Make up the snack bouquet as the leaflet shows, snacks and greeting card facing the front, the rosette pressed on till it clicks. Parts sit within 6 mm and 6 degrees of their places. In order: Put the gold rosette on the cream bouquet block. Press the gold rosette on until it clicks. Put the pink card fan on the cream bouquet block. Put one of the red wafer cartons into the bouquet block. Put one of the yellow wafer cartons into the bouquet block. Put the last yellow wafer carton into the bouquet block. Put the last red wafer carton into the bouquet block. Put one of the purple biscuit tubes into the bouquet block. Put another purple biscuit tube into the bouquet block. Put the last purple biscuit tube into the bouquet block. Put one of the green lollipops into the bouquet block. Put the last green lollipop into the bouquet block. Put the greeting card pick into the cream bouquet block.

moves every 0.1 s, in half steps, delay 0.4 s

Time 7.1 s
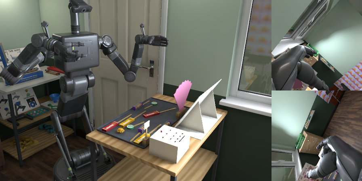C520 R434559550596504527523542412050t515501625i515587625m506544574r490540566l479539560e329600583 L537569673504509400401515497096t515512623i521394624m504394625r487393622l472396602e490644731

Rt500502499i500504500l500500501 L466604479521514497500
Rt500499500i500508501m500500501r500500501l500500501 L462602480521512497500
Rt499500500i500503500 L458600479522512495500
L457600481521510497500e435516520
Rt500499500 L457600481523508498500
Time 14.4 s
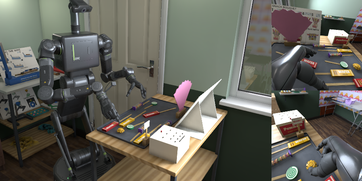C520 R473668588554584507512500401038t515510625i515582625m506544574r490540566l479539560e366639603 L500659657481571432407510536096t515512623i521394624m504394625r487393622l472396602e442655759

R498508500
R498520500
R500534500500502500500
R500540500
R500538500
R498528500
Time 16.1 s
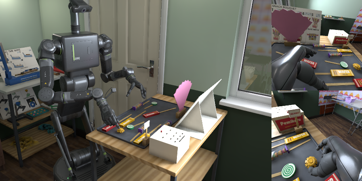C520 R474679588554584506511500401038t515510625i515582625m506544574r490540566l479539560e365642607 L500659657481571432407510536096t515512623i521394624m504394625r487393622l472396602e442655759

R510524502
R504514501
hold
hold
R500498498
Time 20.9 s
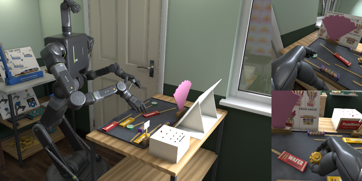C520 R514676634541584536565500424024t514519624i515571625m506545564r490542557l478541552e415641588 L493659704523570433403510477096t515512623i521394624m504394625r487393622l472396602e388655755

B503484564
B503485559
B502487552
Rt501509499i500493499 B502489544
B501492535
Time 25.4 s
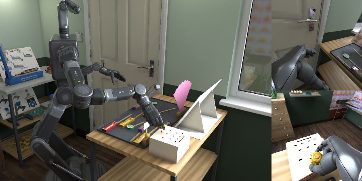C520 R535659548549586513521502402024t515519624i515572625m506545564r490542557l478541552e433613537 L468659733553571452426510434096t515512623i521394624m504394625r487393622l472396602e351655728

hold
hold
R500498506t499508499
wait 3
R503500505500502500500
R504502507498504500500
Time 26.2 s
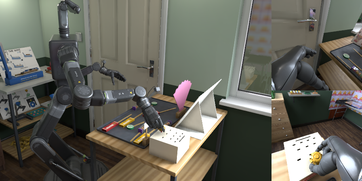C520 R535662548549586512521502402024t515519624i515572625m506545564r490542557l478541552e433614537 L468659733553571452426510434096t515512623i521394624m504394625r487393622l472396602e351655728

R506502508498504500500
R505500505498504501500
R503500503
R501502502
R500504502
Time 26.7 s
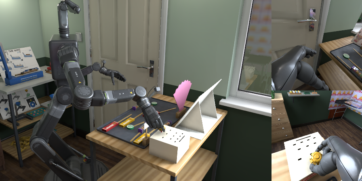C520 R535662548550586511519502402024t514519624i515572625m506545564r490542557l478541552e434615538 L468659733553571452426510434096t515512623i521394624m504394625r487393622l472396602e351655728

R500504502
R500506502
R501510502t502508499
R501510502
R501508502498500500500
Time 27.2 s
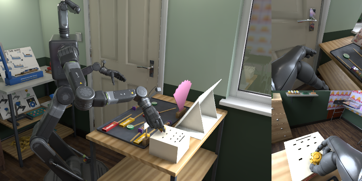C520 R536663549549587510518501402024t514519624i515572625m506545564r490542557l478541552e435617539 L468659733553571453426510434096t515512623i521394624m504394625r487393622l472396602e351655728

R500502502
hold
hold
R501500502
hold
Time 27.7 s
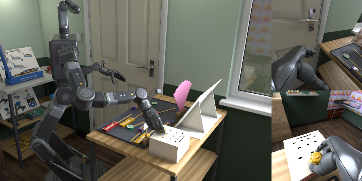C520 R536665549549586509518501402024t515519625i515572625m506545564r490542557l478541552e435618540 L468659733553571452426510434096t515512623i521394624m504394625r487393622l472396602e351655728

Rt500504499i501496499
Rt500499500i500499500
Ri500501500
Rt500498500i500502500
Rt500498500i500502500
Rt500497500i500503500
Rt500495500i500507500m500499504r500498502l500499502
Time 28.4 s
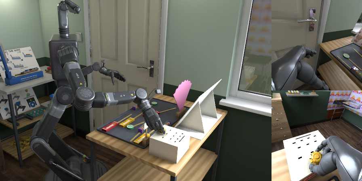C520 R536665549549586509518500402025t516518624i515572625m506545564r490542557l478541552e435618540 L468659733553571452426510434096t515512623i521394624m504394625r487393622l472396602e351655728

Rt500497500i500506500m500500506r500499504l500499504
Rm500500506l500499503
Rm500500506r500500502l501498503
R500494502500500502500r500500502l501499503
R500488502499500506500m500499503r500500502l501499503
R501478502499500512500r500500502
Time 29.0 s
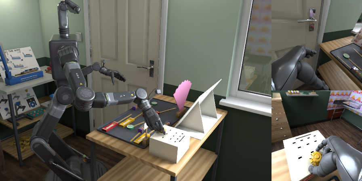C520 R536665549549586509518500402034t515513625i515579625m506544567r490541559l478540554e435618540 L468659733553571453426510434096t515512623i521394624m504394625r487393622l472396602e351655728

R503470503497500518500m500500501r500500502l500500502
R502466507496500524500r500500502
R500470515493500527500r500500502
R497476526493500527500
R496486538495500528500r500499501
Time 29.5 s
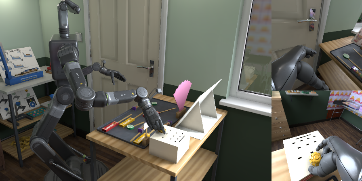C520 R536664549546588509518500402034t515513624i515580625m506543574r490541563l479538558e436617540 L468659733553571453426510434096t515512623i521394624m504394625r487393622l472396602e351655728

R495494536496500524500
R497504528498500516500
R498512516498500510500
R500514508
R499516504
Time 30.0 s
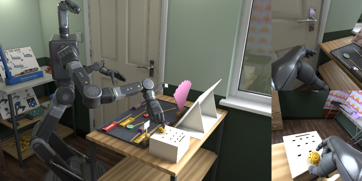C520 R534658553525597505518500402034t515513624i515580625m506544574r490541566l478539560e445617545 L468659733553571453426510434096t515512623i521394624m504394625r487393622l472396602e351655728

R500522502
R500526502
R500528502
hold
Ri500498501
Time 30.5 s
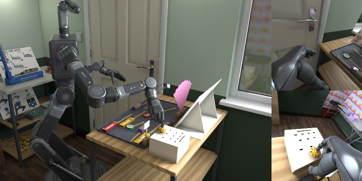C520 R534659557518598503518500402035t515513624i515581625m506544574r490540566l478539560e449618549 L468659733553571452426510434096t515512623i521394624m504394625r487393622l472396602e351655728

R501526502
hold
hold
R499518504
R500508502e498492493
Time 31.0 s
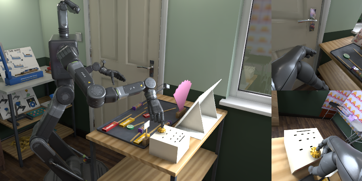C520 R534659556518598501517497402034t515513624i515581625m506544574r490540566l478539560e449618549 L468659734553570452426510433096t515512623i521394624m504394625r487393622l472396602e351655728

R502494492
R505486481
R507488467
R508500461i500501500
R506520470
R503532486
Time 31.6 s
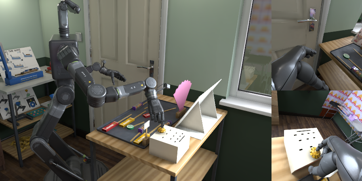C520 R534659556517599502518499402034t515513624i515579626m506544574r490540566l478539560e449617549 L468659733553571452426510434096t515512623i521394624m504394625r487393622l472396602e351655728

R500532498
R500522500
R500510502
R500502502
hold
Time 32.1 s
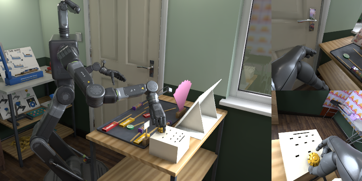C520 R535663549517599504518501402034t515513624i515580626m506544574r490540566l478539560e448616547 L468659733553571453426510434096t515512623i521394624m504394625r487393622l472396602e351655728

Rt500503500i500497500
Rt500505500i500495500
Ri500495500
Rt500504500i500494500
Rt500499500i500493500
Rt500499500i500493500
Rt500503500i500496499
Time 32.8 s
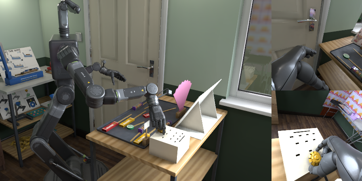C520 R535665549517599503518500402031t515515625i515578626m506544574r490540566l478539560e447617548 L468659733553571452426510434096t515512623i521394624m504394625r487393622l472396602e351655728

Rt500508499i501492498m500500498r500501498l500501498
Rt500509499i501491498m500500497r500500497l501500497
Rt500509499i501490498m500500497r500500497l501501497
R500496502m500500497r500500497l501501497
R500494502m500500497r500500497
R500492502m500500497r500500497l500500498
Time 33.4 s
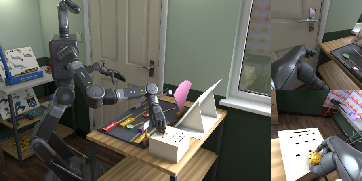C520 R535665548517599503518500402026t515517625i515572626m506544573r490541565l478539558e447617548 L468659733553571452426510434096t515512623i521394624m504394625r487393622l472396602e351655728

Rm500500497r500500497l500500498
hold
Rm500500497r500501498l500501498
hold
hold
